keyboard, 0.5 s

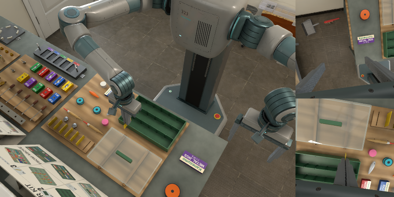R -103 953 551, -1 100 0, -83 -1 56, 1. L 334 794 354, 0 100 0, -82 0 57, 128. Base. Camera 1053, -1 82 57, 100 1 0

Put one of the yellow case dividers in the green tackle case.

R> d21 f16 w9 x1
